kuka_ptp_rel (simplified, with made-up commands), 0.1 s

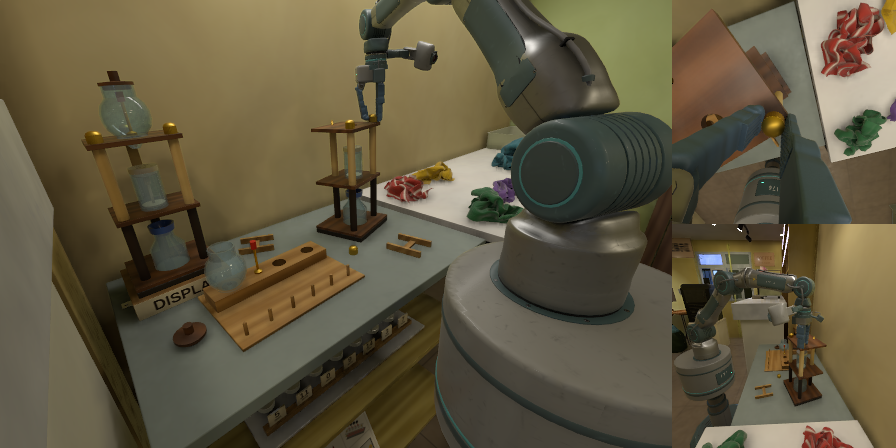R joints 2 40 59 -1 81 -170, 701 -31 356, -1 -1 -100, -21 -98 1, 26. Torso joints 197. Base. Camera -227 411 453, 87 -27 -41, -32 -95 -6

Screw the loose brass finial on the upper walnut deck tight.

PTP_REL {A1 -0.02, A2 -0.09, A3 0.17, A4 0.06, A5 -0.01, A6 8.01}
GRIP(20.8)
